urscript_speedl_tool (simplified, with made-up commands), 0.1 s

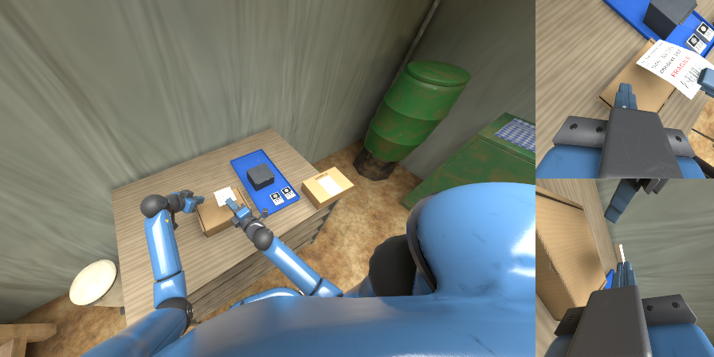R -161 655 385, -66 11 74, -4 -99 11, 0. L -294 674 408, 30 77 57, 88 0 -47, 0. Base. Head -17 52. Camera 1631, 0 79 62, 100 0 0

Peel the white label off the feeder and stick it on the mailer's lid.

right: speedl(in_tool([0.083, -0.067, -0.011, 0.30, 0.15, 0.00]), a=5)
right: rq_move(255)
left: speedl(in_tool([0.000, 0.000, 0.000, 0.00, 0.00, 0.00]), a=5)
left: rq_move(255)
set_base([0.000, 0.000, 0.00])
set_head([0.00, 0.00])
